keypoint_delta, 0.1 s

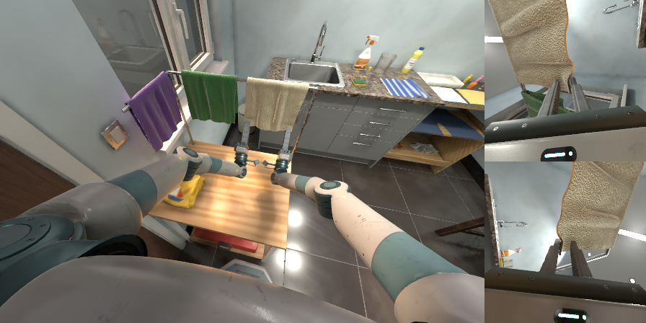R 238 560 645, 19 -57 80, -13 -82 -56, 25. L 31 559 689, 19 -57 80, 13 82 56, 24. Base. Head 14 52. Camera 1619, 0 79 61, 100 0 0

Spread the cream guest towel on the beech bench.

R500500500501504503500496498 L500500500 E501500
